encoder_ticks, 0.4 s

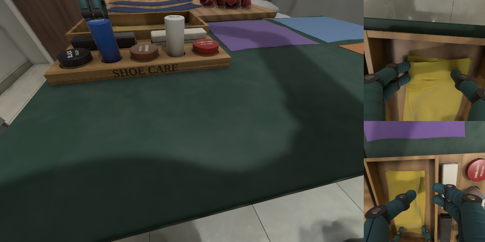R joints 109 49 -73 86 89 -88 -120, 576 -101 906, 9 0 -100, -100 0 -9, 27, tips 0 -22 146, 12 21 147, -12 21 147. L joints 109 37 -84 58 -85 81 46, 627 94 826, -1 0 -100, 100 1 -1, 68, tips 0 54 146, 12 -31 146, -12 -31 146. Torso joints 407. Base. Head -12 48. Camera 176 -16 933, 65 -14 -74, -21 -98 0
3289,2610,1214,3025,3063,1045,688,27,0,-22,146,12,21,147,-12,21,147,3283,2464,1096,2714,1086,2974,2566,68,0,54,146,12,-31,146,-12,-31,146,407,0,0,2048,1911,2595

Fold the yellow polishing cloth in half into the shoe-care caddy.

3290,2610,1214,3024,3063,1045,687,26,0,-23,146,12,22,146,-12,22,146,3286,2466,1097,2716,1088,2977,2567,73,0,58,146,12,-32,146,-12,-30,146,407,0,0,2048,1911,2594
